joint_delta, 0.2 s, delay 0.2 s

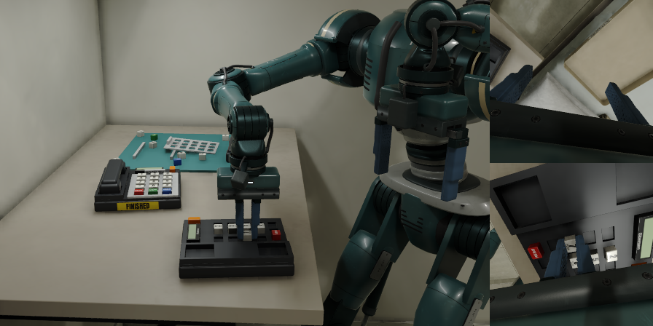R joints 74 13 -84 84 -106 91 8, 468 -4 45, 0 0 -100, 88 -48 0, 15. L joints 123 66 -109 112 106 -96 45, 398 310 237, 0 0 -100, 0 100 0, 110. Torso joints 411. Base. Camera 980 801 497, -50 -80 -32, -85 53 1

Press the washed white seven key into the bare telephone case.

R501500501501501501500510 L500500500501500500501500 B500500500
